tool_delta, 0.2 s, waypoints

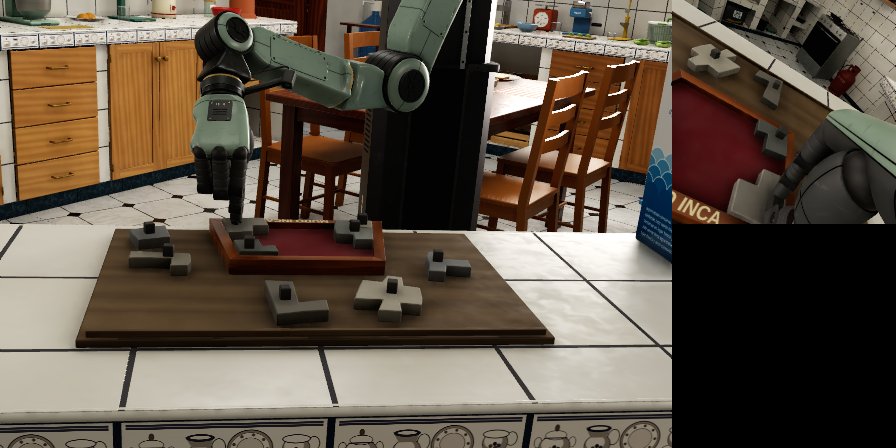R -124 356 1126, 7 100 -1, 1 -1 -100, 2, tips 19 40 149, 22 67 151, 8 54 76, -13 52 68. Base. Camera 1325, 2 31 95, 100 -6 0

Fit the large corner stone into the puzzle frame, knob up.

R500500501500500500499t500501500i500499500m500499500r500500500 B500500500
